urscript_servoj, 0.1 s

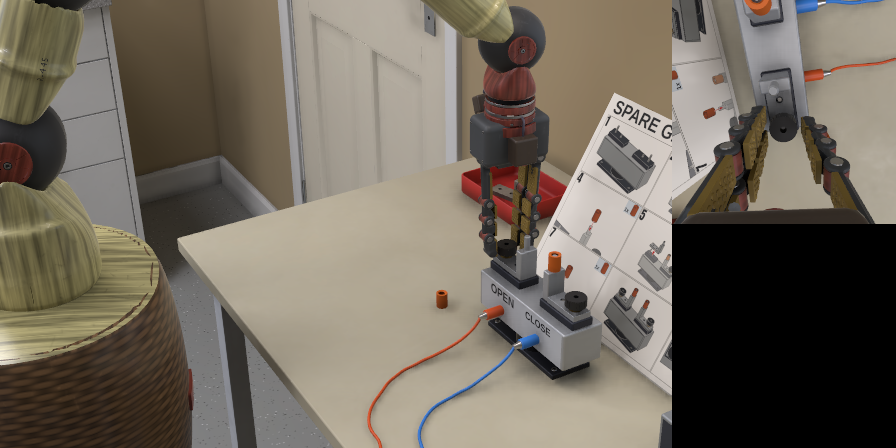R joints -5 22 29 83 0 46 81, 643 56 130, 0 0 -100, -97 -24 0, 34. Torso joints 245. Base. Camera 308 -1229 871, 7 88 -47, 99 -11 -5
servoj([-0.0883, 0.3858, 0.5138, 1.4438, 0.0065, 0.7967, 1.4171])
rq_move(189)
set_torso([0.245])
set_base([0.000, 0.000, 0.0000])

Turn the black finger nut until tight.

servoj([-0.0903, 0.3885, 0.5129, 1.4397, 0.0019, 0.8020, 0.9196])
